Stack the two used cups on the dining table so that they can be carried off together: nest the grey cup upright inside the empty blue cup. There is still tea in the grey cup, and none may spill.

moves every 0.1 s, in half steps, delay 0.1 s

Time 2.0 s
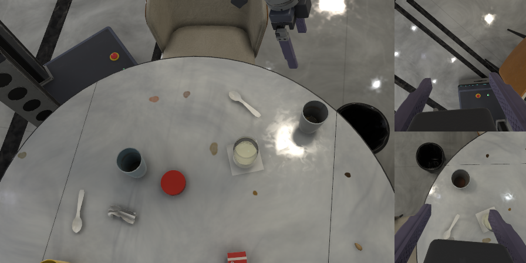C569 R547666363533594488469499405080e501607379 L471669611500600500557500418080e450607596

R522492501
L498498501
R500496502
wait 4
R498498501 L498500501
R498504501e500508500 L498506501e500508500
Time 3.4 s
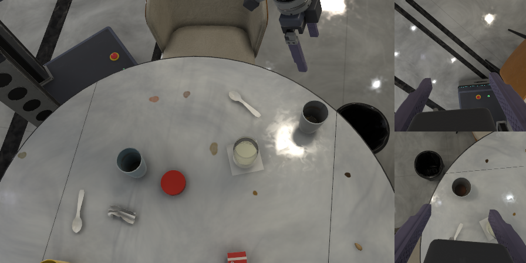C569 R551671363535593486464500407080e506612380 L471675611500600500557500418080e450612596

R500556502e507548498 L498558501e500548500
R500558502e507548498 L498560501e500548500
R500556502e504548499 L498560501e500548500
R498554501e500548500 L498558501e500548500
R498556500e500548500 L498560500e500548500
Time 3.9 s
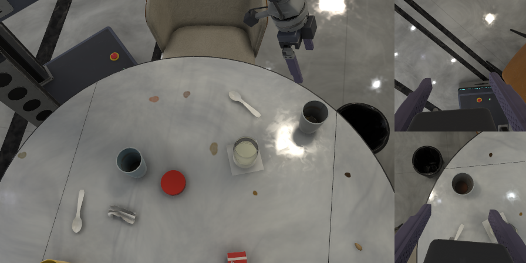C569 R551684363533593487464500407080e507624380 L471688611500600500557500418080e450624596

R498554500e500548500 L498560500e500548500
R498554500e500548500 L500560500e500548500
R498554501e500548500 L500560502e500548500
R498554501e500548500 L500560502e500548500
R498556501e500548500 L498560501e500548500
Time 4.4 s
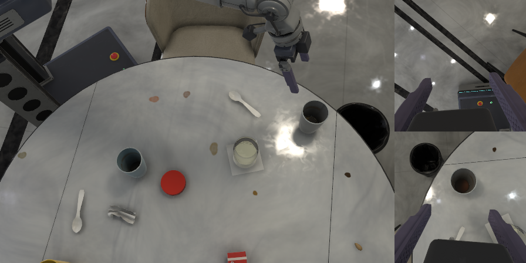C569 R551697363533593487464500407080e507637380 L471701611500600500557500418080e450637596

R498554501e502548500 L498560501e500548500
R498556500e502548500 L498560500e500548500
R500554500e502548500 L498560500e500548500
R500554500e500548500 L498558500e500548500
R498556501e500548500 L498560501e500548500
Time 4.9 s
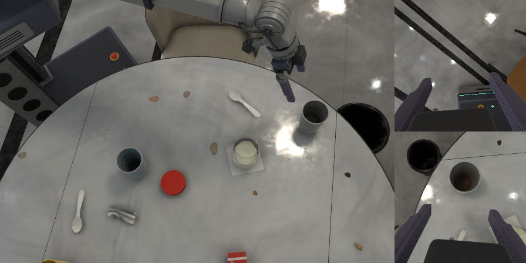C569 R551709363533593487464500407080e507649380 L471713611500600500557500418080e450649596

R498554501e500548500 L500558502e500548500
R498554501e500548500 L500560502e500548500
R498554501e500548500 L498560500e500548500
R498556501e502548500 L498560500e500548500
R500556500e502548500 L498560500e500548500
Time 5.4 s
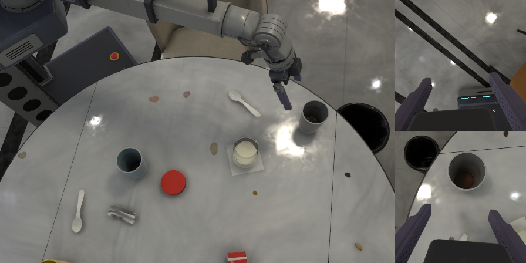C569 R551722363533593487464500407080e507662380 L471726611500600500557500418080e450662596

R500554500e502548500 L500560502e500548500
R498554500e500548500 L498558501e500548500
R498550501e496548501 L498554501e500548500
R498542501e493548504 L498546501e500548500
R500530502e493536502 L500534500e500536500
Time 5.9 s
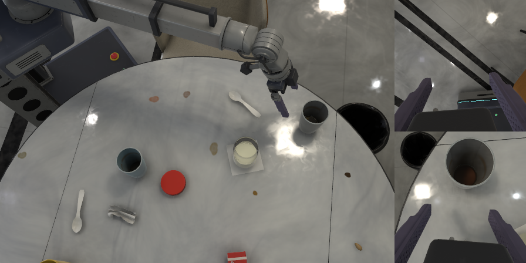C569 R551733363534593487464500407080e507674380 L471737611500600500557500418080e450674596

R500518500e498522501 L500520500e500522500
hold
L498500501
hold
hold
hold
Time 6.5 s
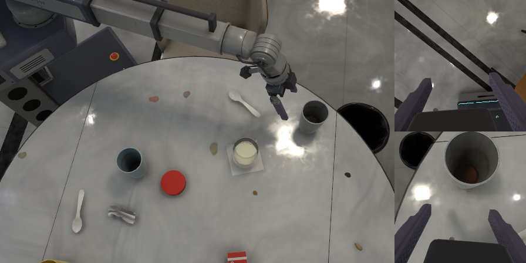C569 R551738363535593486464500407080e506679381 L471742611500600500557500418080e450679596

R504496499500502498500
R512496495
R526496486
R537496476499500498500
R546496474
R546496474499502498500
